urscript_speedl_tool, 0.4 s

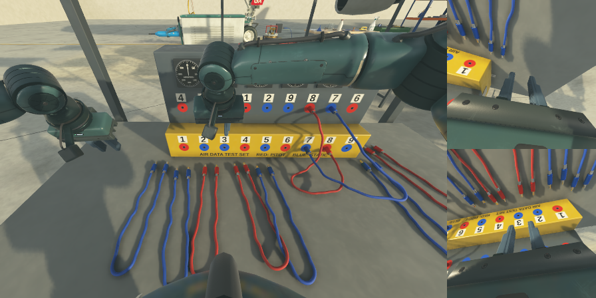R -12 266 399, -1 91 42, -100 1 -4, 28. L -314 291 363, -4 90 42, -99 0 -10, 28. Base. Head 0 40. Camera 444, 0 64 77, 100 0 0

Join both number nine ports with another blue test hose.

speedl(in_tool([0.105, 0.152, 0.101, -0.04, 0.00, -0.11]), a=5) # right
rq_move(191) # right
speedl(in_tool([0.058, 0.001, 0.051, -0.05, 0.01, -0.10]), a=5) # left
rq_move(190) # left
set_base([0.000, 0.000, 0.000])
set_head([0.00, 0.00])
